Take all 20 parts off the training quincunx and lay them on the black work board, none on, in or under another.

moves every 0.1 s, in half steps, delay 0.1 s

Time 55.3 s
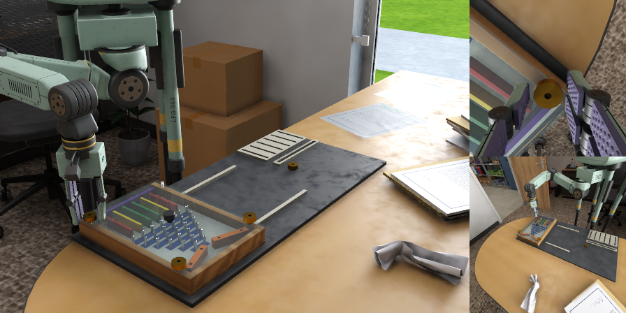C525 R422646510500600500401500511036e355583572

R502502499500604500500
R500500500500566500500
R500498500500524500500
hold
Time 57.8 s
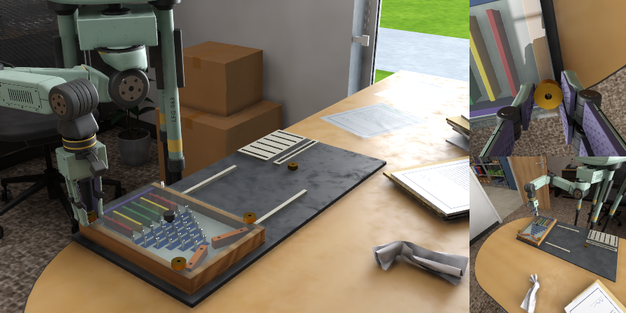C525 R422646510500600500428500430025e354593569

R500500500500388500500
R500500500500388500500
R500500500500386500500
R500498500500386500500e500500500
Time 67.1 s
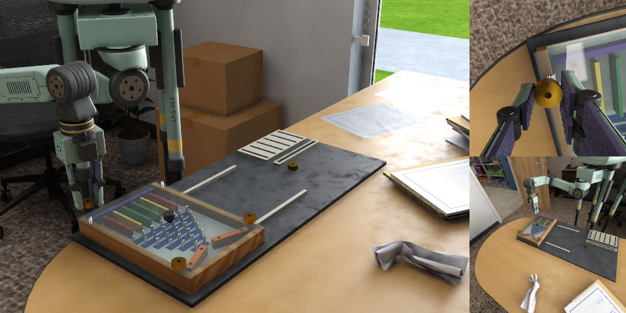C525 R422638511500600500581500559025e354596567

R523494512500508500500
R548488528500518500500
R576488544501540502500
R597494555500562500500
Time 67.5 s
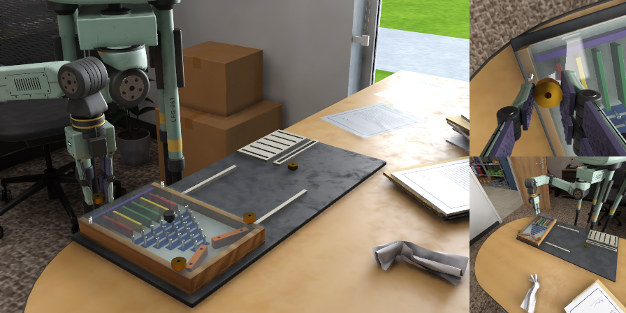C525 R429637514500600500586500551025e356595566

R607498561500578500500
R610500563502586499500
R610500563501588497500
R614498566501592497500
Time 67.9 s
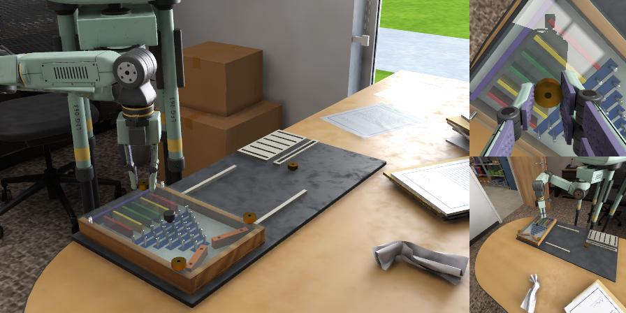C525 R452636528499600500600501494025e366585559

R612498567501594497500e580466458
R611500565499592498500e585504444
R614500566499592498500e597520437
R610500563502590499500e603512447
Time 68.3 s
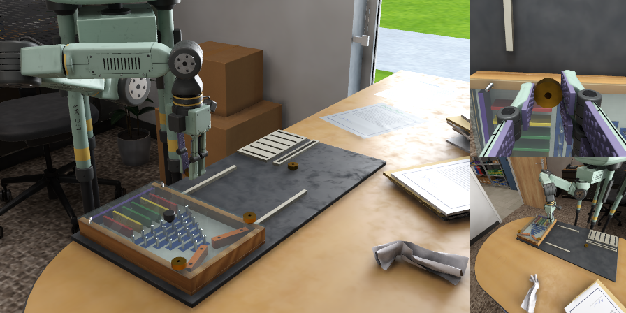C525 R476636542499600500573500432025e384579549

R611500565501592497500e614508457
R610500563499592498500e617506467
R613498564499592498500e624508475
R611500565501590497500e623496489
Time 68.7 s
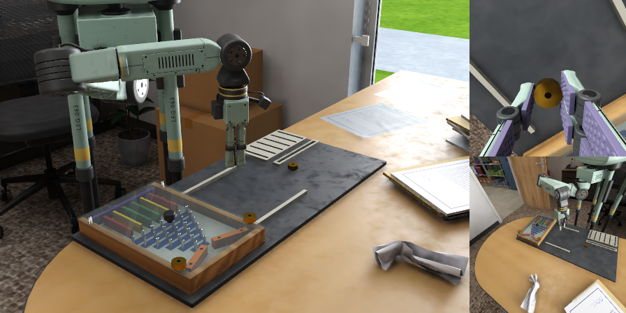C525 R500636557499600500514500401025e408580540

R610500563501590497500e624502498
R613500564499588498500e625498508
R613504564499574498500e626504517
R609510561499554498500e620520520
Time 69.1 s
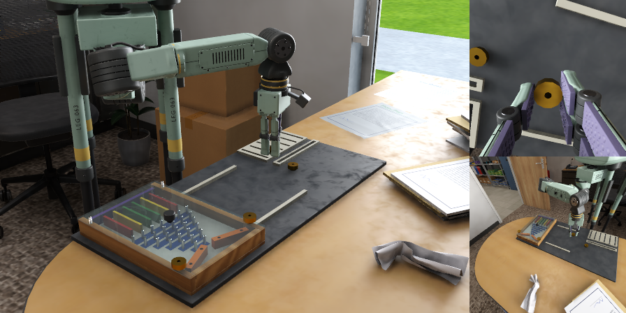C525 R524636571499600500451500413025e436580540

R596536553501530497500e604532521
R580562546501512497500e585534520
R548576528499504498500e550534510
R521574509e520538498
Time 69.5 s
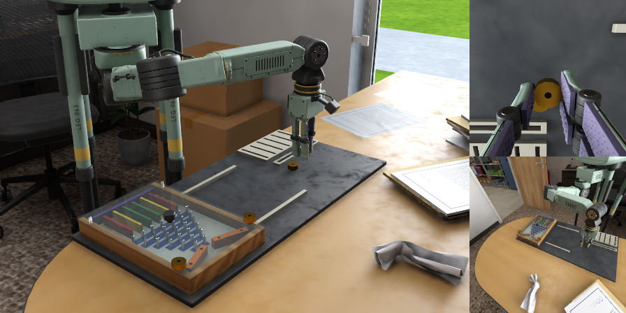C525 R543645583499600500436500424025e460586545

R505562501e505534493
R501540497e499518494
R498518497e495508496
R499506498e496504498
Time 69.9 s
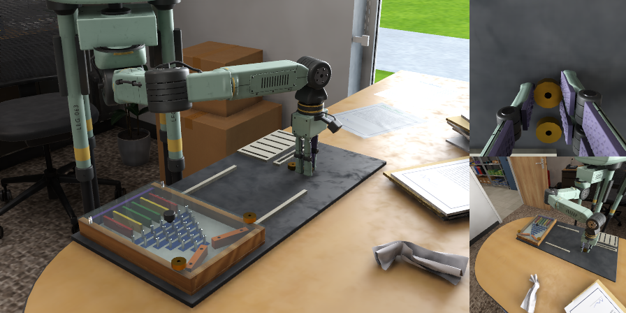C525 R544657583500600500435500424025e463592544

Re497498499
hold
R500502500500500500514
R500502500500500500513
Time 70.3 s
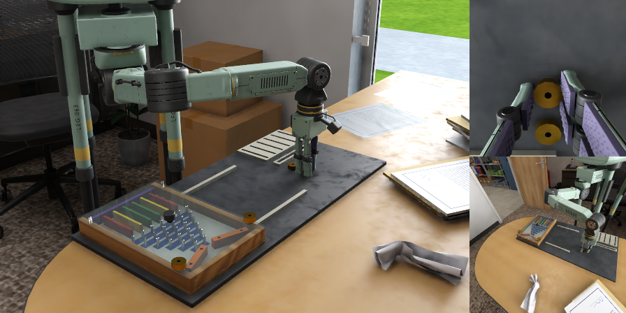C525 R544657583500600500435500424025e463592544

R500500500
hold
R500494500
R500472500
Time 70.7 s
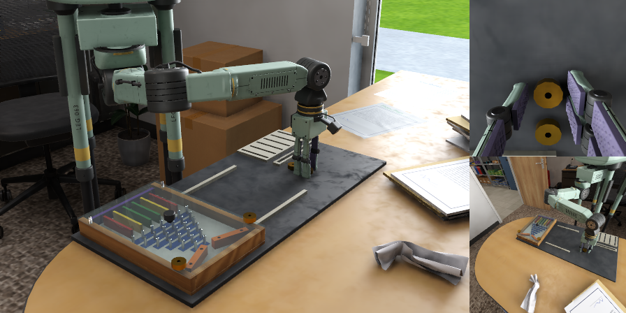C525 R544657583500600500435500424038e463592544

R497444495500502500500
R487420477500508500500
R473412458500518500500
R454432429500542500500
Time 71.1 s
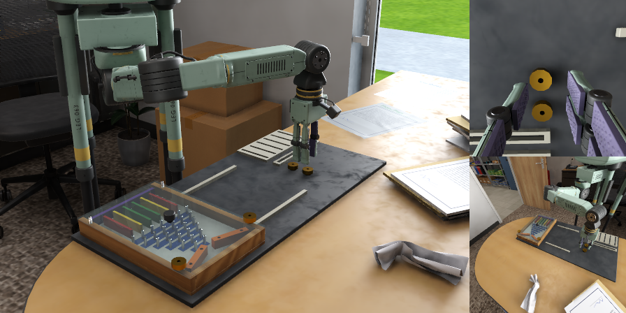C525 R543644580500600500432500427038e460587545

R440466408501564502500
R432488394501580502500
R428496391500590500500e407492482
R428500391500594500500e415516480
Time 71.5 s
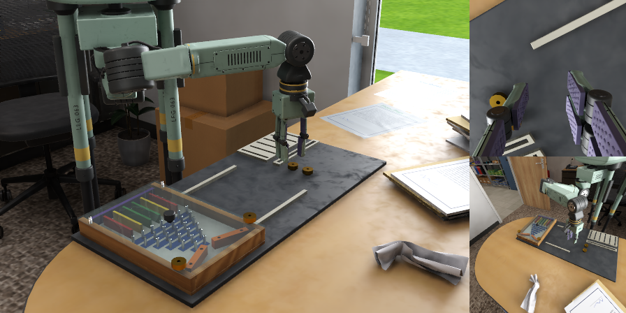C525 R530636560500600500405500469038e444580541

R431502392501594502500e422516485
R430502390501594502500e428500495
R429500393498592501500e432490502
R430500395498590501500
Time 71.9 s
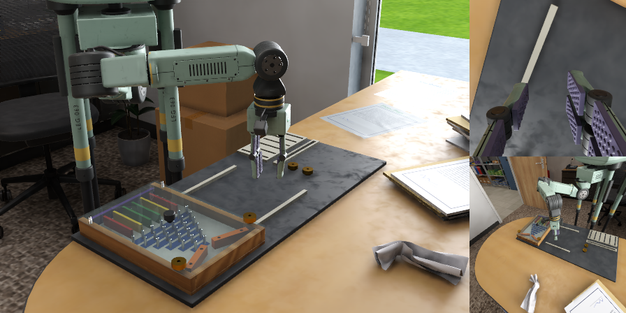C525 R515637536501600501408500538038e426582538

R430500390498592501500
R431500392500592500500
R431500392500594500500
R428500391498594501500
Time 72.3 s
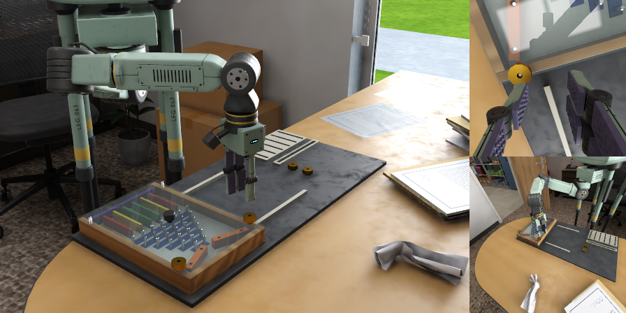C525 R500637512501600500453500588038e414580539

R428500391498592501500
R432500394498586501500
R432500394498578501500
R434500397498558501500
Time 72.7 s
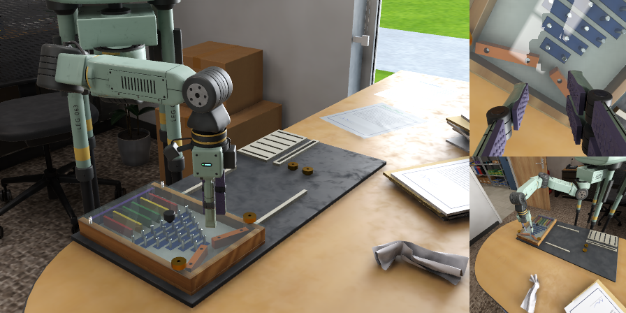C525 R484637489500600500519500598038e410579540

R442502411500532500500
R454502429
R467504447498502501500
R483502471
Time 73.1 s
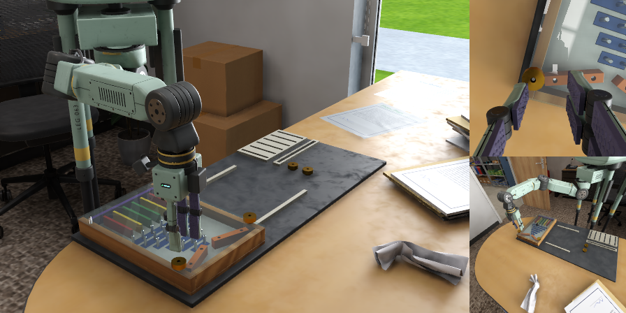C525 R473637471501600501541499591038e413582539

hold
hold
hold
hold
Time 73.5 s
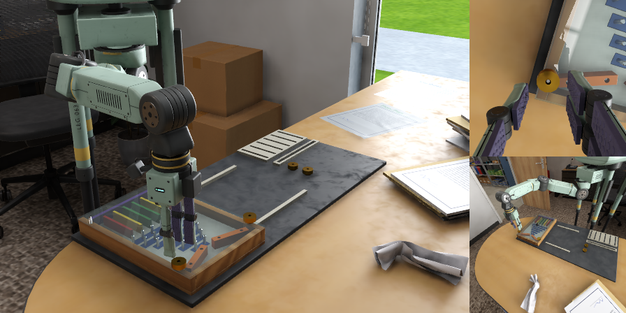C525 R471637468500600500540500592038e414583538

hold
R502516499500508500500
R502532499500516500500
R502538499500514500500
R500532500
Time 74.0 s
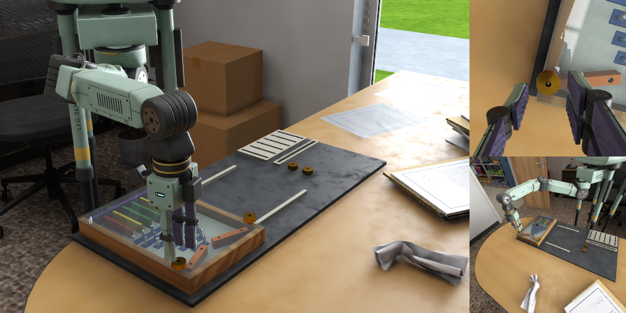C525 R472640468500600500545500589038e414584538

R500526500
R500520500
hold
hold
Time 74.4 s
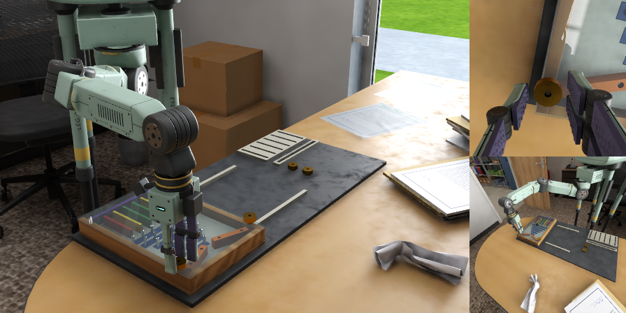C525 R472646468500600500548500588038e413587537

hold
R500500500
R500500500500500500482
hold
hold
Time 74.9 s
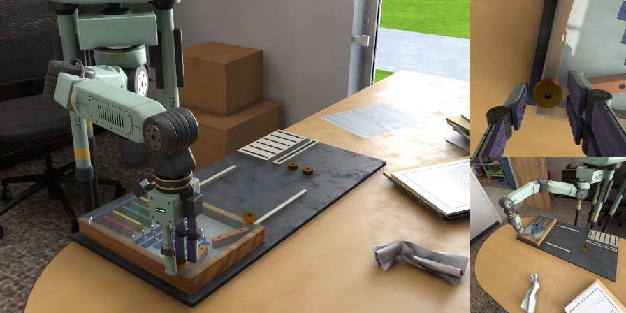C525 R472647468500600500548500588038e413587537

hold
hold
hold
R500500500500500500493
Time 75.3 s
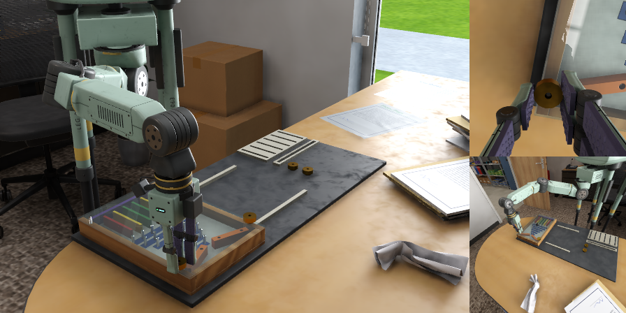C525 R472647468500600500548500588026e413587537

R500500500500500500504
R500500500500492500500
R500500500500454500500
R500500500500414500500
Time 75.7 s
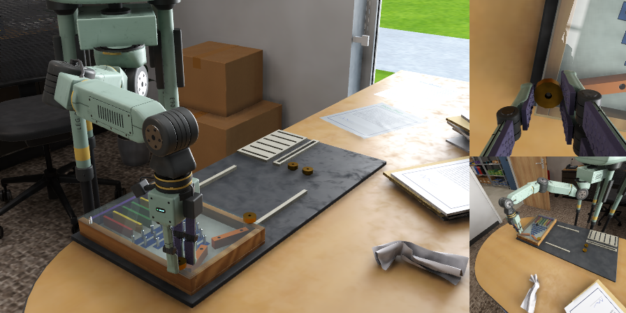C525 R472647468500600500546500589025e413587537

R498500501500396500500
R498500501500392500500
R498500501500392500500
R500500500500390500500
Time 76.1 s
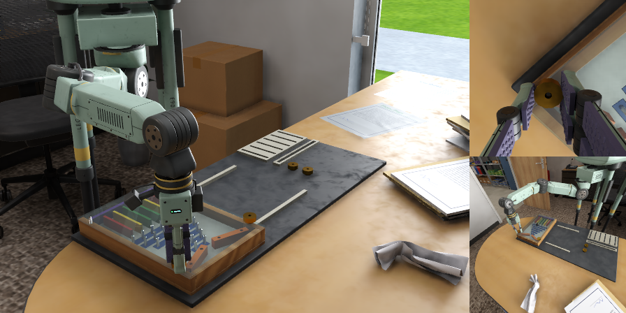C525 R472647468500600500477500597025e412589536

R500500500500390500500
R498500501500390500500
R497500499500392500500
R499500498500392500500
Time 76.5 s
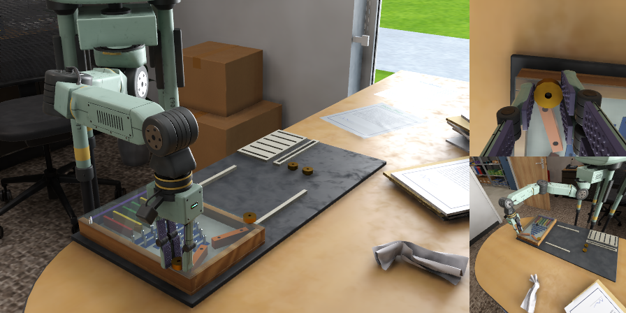C525 R472647468500600500413500549025e412591536

R499500498500392500500
R499500498500390500500
R499500498500392500500
R499500498500392500500
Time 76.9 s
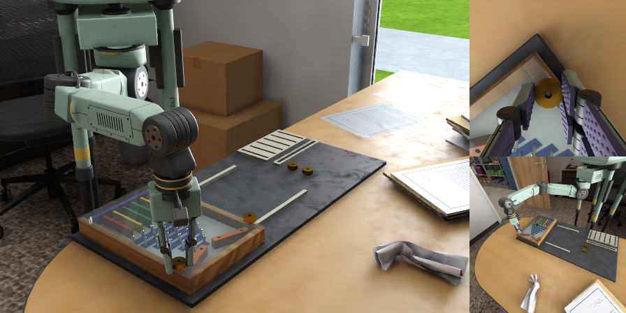C525 R472646469500600501405500470025e412593536

R499500498499392498500
R501500497499394498500
R501500497500392500500
R501500497500390500500
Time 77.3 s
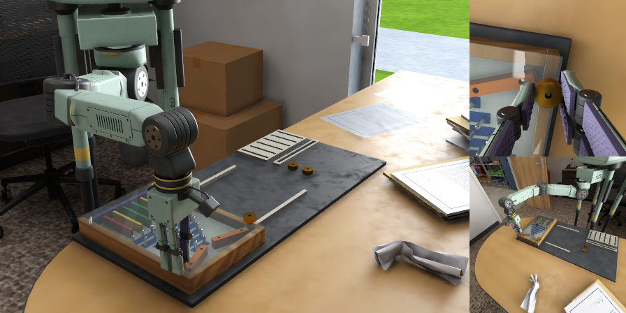C525 R472646469500600500456500410025e411594535

R502500499500390500500
R502500499499390498500
R502500499499392498500
R502500499500392500500
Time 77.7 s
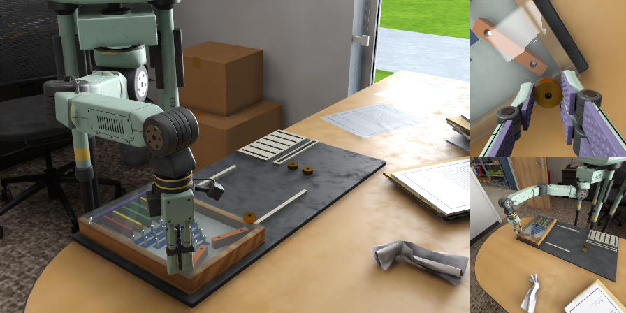C525 R471646468500600500536500407025e412596535

R502500499500392500500
R502500499500390500500
R502500499500390500500
R502500499500390500500
